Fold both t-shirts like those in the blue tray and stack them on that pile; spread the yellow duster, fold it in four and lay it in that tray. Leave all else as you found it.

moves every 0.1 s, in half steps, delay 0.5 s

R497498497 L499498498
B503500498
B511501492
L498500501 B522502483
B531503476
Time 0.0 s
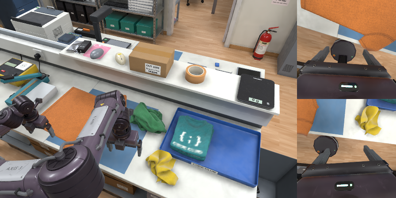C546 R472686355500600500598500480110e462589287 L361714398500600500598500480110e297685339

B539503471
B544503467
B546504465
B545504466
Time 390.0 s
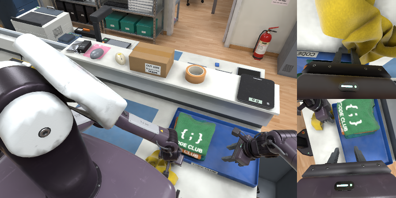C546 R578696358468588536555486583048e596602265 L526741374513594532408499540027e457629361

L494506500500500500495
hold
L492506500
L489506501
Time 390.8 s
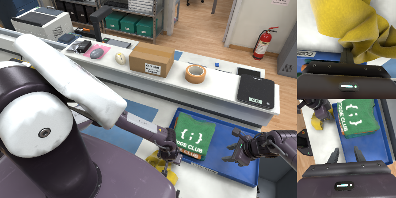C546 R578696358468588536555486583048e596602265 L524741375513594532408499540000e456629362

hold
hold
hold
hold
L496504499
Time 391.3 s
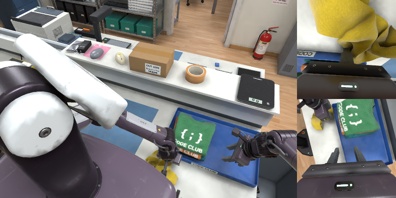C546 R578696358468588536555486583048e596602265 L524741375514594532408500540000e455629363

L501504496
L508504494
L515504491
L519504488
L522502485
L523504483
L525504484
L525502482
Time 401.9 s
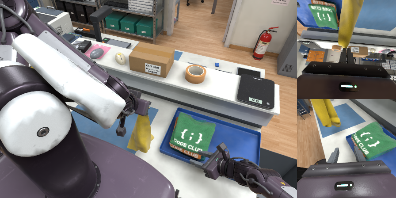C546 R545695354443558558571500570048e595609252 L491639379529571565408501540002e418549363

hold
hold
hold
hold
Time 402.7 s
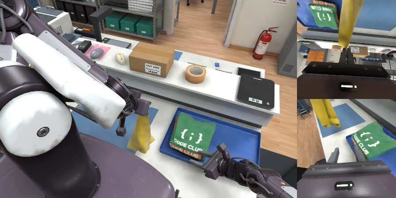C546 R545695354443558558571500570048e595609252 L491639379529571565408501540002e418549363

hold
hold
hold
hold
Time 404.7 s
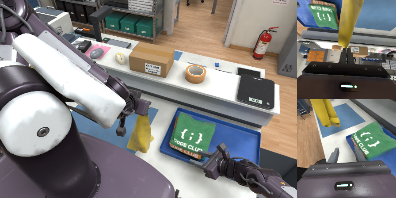C546 R545695354443558558571500570048e595609252 L491639379529571565408501540002e418549363

R486500497503498503500 L494494499502516499500
R485500496503498503500 L496496499500518498500
R483500496505498503500 L496494501500520498500
R482500497505498505497 L496492501502524499500
R482500497507496506500 L496492499502526499500
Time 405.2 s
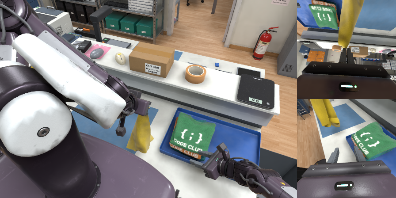C546 R545695354443557559571500570048e595609252 L491639379530571564409501542002e417549364

R480500497507496506500 L497494497500528498500
R478500496507496506500 L496494499500528498500
R478500496507496506500 L494492499500530498500e423542484
R478500496506496508500 L495492497500530498500e426542481
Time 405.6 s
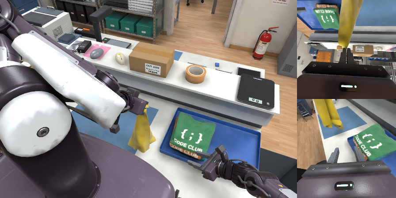C546 R542696354440554559570500571048e595610252 L491638379539570560416501554002e407552365

R478500496506496508496 L497490497502530499500
R478498496507496506500 L497492497502532499500
R480498499507496506500 L496492499500532498500
R480498499506498508500 L496492499500530498500
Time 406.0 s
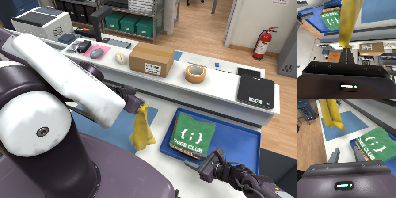C546 R538696353436548560568500573045e595612253 L491637379551569552428501570002e390560364

R480498499506498508500 L497492497500528498500
R480498499504496507500 L497492497500528498500
R480496499505496505497 L497492497500528498500e482528491
R480496499507496506500 L497492497500528498500e487524495
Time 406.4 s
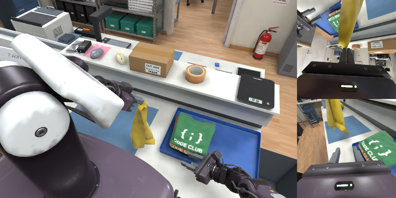C546 R534696353432542560566500575041e594614255 L490635379562568540446500584002e375570360

R479498501506496508500 L496494499500528498500e493514496
R477498502506496508500 L496492499500530498500
R475496502506498508500 L497492497500530498500
R475496500506498508500e497510520 L497492497500530500500
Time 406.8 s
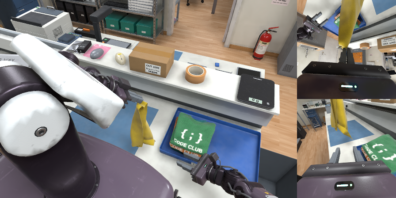C546 R529696353428535560564500577041e594617256 L490634379570567525466501594002e367578356

R475496500506496508500e497510520 L497492497500530500500
R477496502506496508500 L497492497500532498500
R475496502506496508497 L496492499500530498500
R475496500504496507500 L496492499500528498500
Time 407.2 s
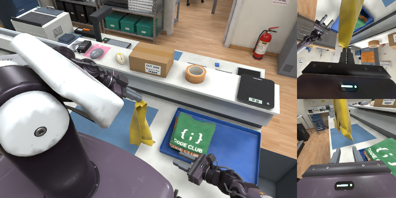C546 R525695354424528559562500579038e593620258 L489633379575566509487500599002e364581355

R477496500505496505500 L497492497500528500500
R479496501505496505500 L497494497498526500500
R479496501506498508500 L496494499499524498500
R482496499504498507500 L496494499500522498500
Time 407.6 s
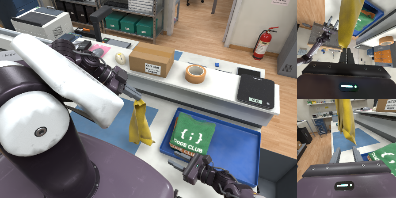C546 R520695354422521558560500580038e592623262 L489631379575565492511500599002e365581356

R484498500503498505500 L497494497500520500500
R486498498503498503500 L497496497500516500500
R490498499503498503500 L497496497500512500500
hold
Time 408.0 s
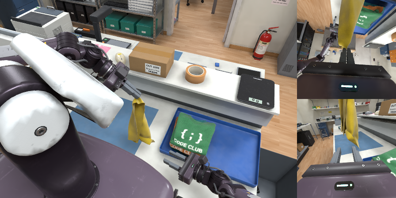C546 R515694355419515556557500582035e591626264 L488630379572565476531500595002e369579359

L499498498
hold
R499498498
hold
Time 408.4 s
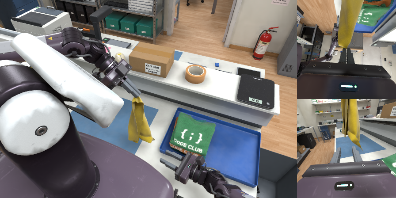C546 R511694355417510556556500583035e589629266 L488629380569564465545500589002e372577361

hold
R501498496 L501500496
hold
hold
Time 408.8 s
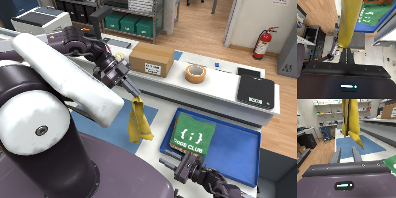C546 R510694356417509555555500583035e589629266 L488629380567564463548500588002e373576361

hold
hold
hold
hold
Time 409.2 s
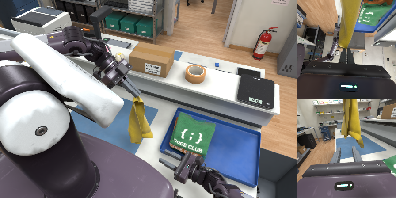C546 R511694355417509555556500583035e589629266 L488629380568564463548500588002e373576361

hold
hold
hold
hold
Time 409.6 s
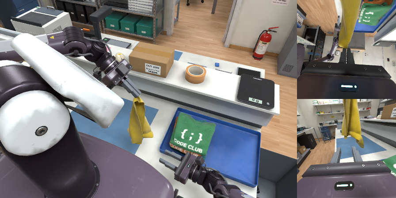C546 R511694355417509555556500583035e589629266 L488629379568564463548500588002e373576361

hold
hold
hold
hold
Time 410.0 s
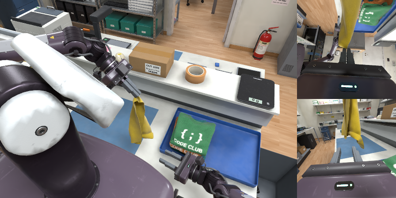C546 R511694355417509555556500583035e589629266 L488629380568564463548500588002e373576361

hold
hold
hold
hold
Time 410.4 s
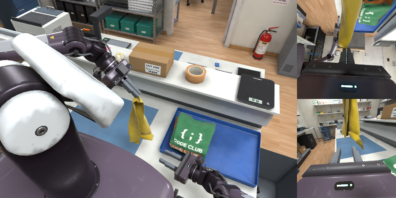C546 R511694355417509555556500583035e589629266 L488629380568564463548500588002e373576361

hold
hold
hold
R488500497501504502496
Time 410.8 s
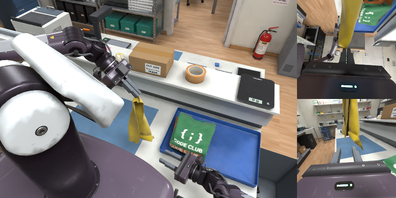C546 R511694355417509555556500583035e589629266 L488629380568564463548500588002e373576361

R478500496503510505492
R470500496505512505500
R466498497507514506488
R463500501506512508500
R462502503504510507497
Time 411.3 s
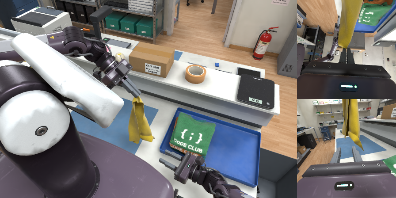C546 R511694355417509555556500583035e589629266 L488629380568564463548500588002e373576361

R466502506
R469500509502502500500
R469500515
R470500521500502500496
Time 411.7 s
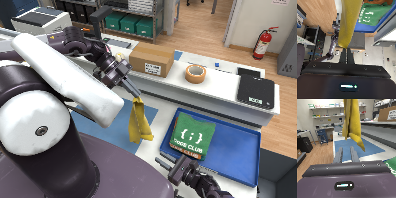C546 R505694355422504562562500578023e587634265 L488629379568564463548500588002e373576361

R471500526
R474500528e485512533
R481500526
R487498519
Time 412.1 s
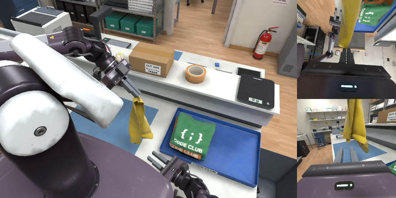C546 R497694357425500566566500575020e583639267 L488629380568564463548500588002e373576362

R494498509
hold
hold
hold
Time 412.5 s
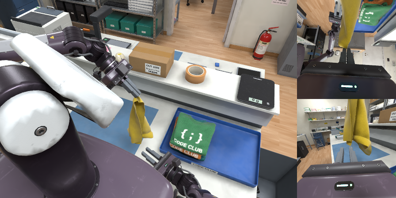C546 R491695363425500567567500575016e580643272 L488629380568564463548500588002e373576362

hold
hold
hold
hold
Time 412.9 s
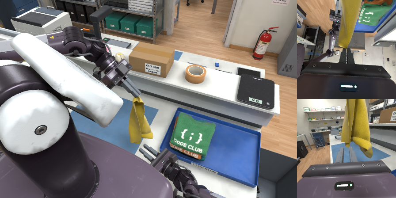C546 R489695366425500567567500575016e578644274 L488629380568564463548500588002e373576361

hold
hold
hold
hold
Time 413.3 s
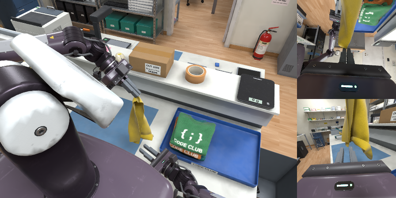C546 R489695366425500567567500575016e578644274 L488629380568564463548500588002e373576361

R497500503
R492500506
R488500507
R487500509
R487500511
R487498511
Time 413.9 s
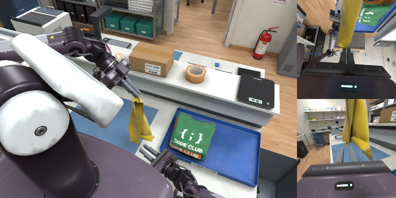C546 R489695366425500567567500575016e578644274 L488629380568564463548500588002e373576361

R487498509
R488498507
R486498507
R486500505
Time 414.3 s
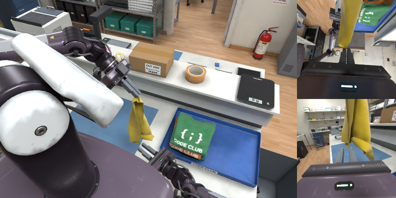C546 R487695368425500567567500575016e577645276 L488629380568564463548500588002e373576361

R486500505
R489498503
R493498502
R496500499
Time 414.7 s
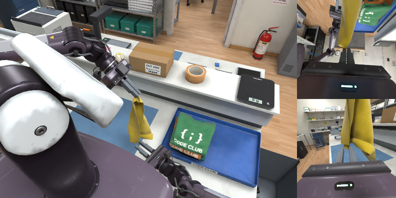C546 R484695370425500566566500575016e575646278 L488629380568564463548500588002e373576361

L501498496
hold
R500498498500500500492
hold
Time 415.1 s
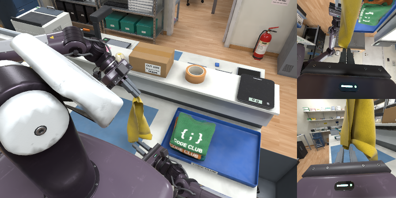C546 R481695372425500567567500575016e573648280 L488629380568564463548500588002e373576361

hold
R499498496
hold
hold
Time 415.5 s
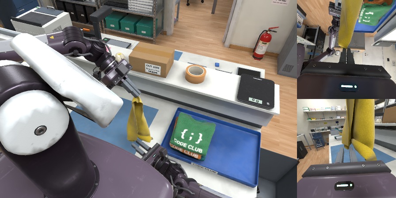C546 R480695372425500567567500575016e573648280 L488629380568564463548500588002e373576361

R501500496500500500493
hold
R500498498
R500498498
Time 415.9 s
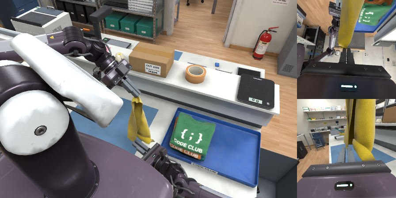C546 R480695372425500567567500575007e573648280 L488629380568564463548500588002e373576361

hold
hold
hold
hold
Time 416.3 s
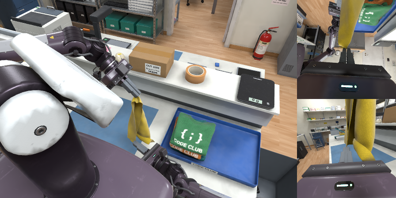C546 R480695372425500567567500575000e573648280 L488629380568564463548500588002e373576361

hold
hold
hold
R508496494499498498500
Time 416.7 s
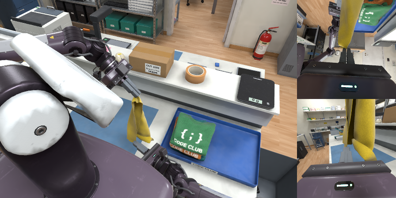C546 R480695372425500567567500575000e573648280 L488629380568564463548500588002e373576361

R518492488496498493500
R524488486492498490500
R527486484490496489500
R531484483490496489500
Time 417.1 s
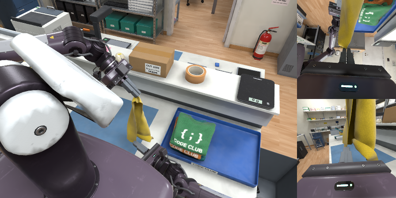C546 R480695372425500567567500575000e573648280 L488629380568564463548500588002e373576361

R532486481491496487500
R529488483491496487500e529458493
R527488484490496489500e526460496
R522488485492496492500
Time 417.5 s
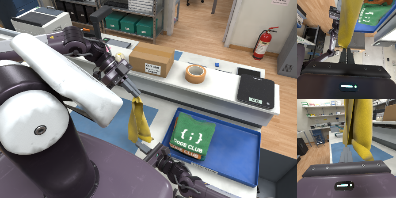C546 R484693370424507565565500576000e577644279 L488629380568564463548500588002e373576361

R518492488493498494500
R508494492
R503498497500500498500
hold
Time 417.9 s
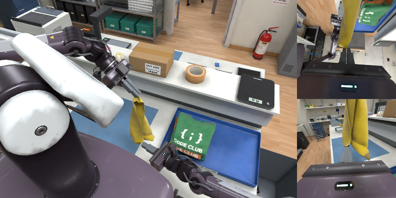C546 R490691367424519562563500578000e584635276 L488629379568564463548500588002e373576361

hold
hold
R499498498
hold
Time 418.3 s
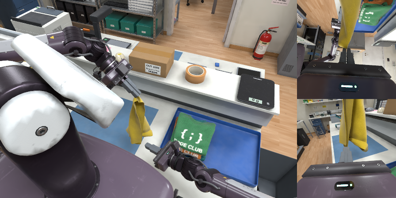C546 R494690365424524560562501578000e587630274 L488629380568564463548500588002e373576361

hold
hold
hold
hold
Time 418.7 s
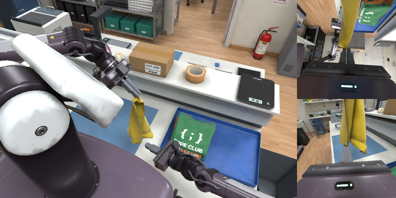C546 R494690365424524560562500578000e587630274 L488629380568564463548500588002e373576361

hold
hold
hold
hold
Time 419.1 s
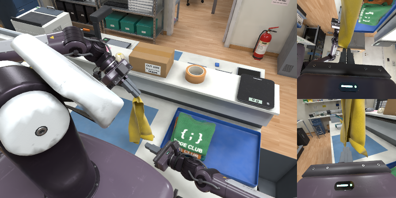C546 R493689365424524560562500578000e587630274 L488629380568564463548500588002e373576361

hold
hold
hold
hold
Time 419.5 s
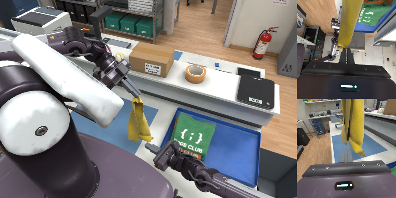C546 R493690365424524560562500578000e587630274 L488629380568564463548500588002e373576361

hold
hold
hold
hold
